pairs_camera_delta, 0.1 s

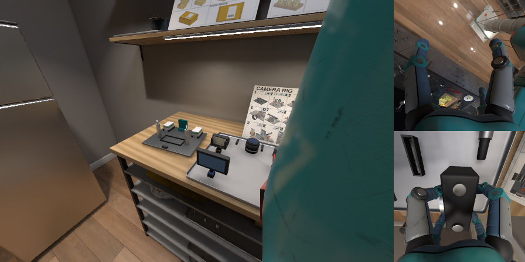R 574 118 463, 1 88 47, 94 -17 30, 64, tips 0 -40 123, 40 0 122, 0 37 122, -44 0 123. L -447 -73 -375, 0 88 47, 57 -39 72, 126, tips 0 73 123, 73 0 123, 0 -73 123, -73 0 123. Base. Head -55 28. Camera 387, 0 -88 -47

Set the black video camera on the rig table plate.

R: position x=-1 y=-17 z=-9 rotation rx=+0.5 ry=-0.2 rz=+0.4 grip=-15 thumb thumb_x=+0 thumb_y=+36 thumb_z=-17 index index_x=-46 index_y=-4 index_z=-24 middle middle_x=-1 middle_y=-42 middle_z=-21 ring ring_x=+52 ring_y=-3 ring_z=-26 | L: position x=+0 y=+0 z=+0 | base forward=+0 left=+0 turn_left=+0.0
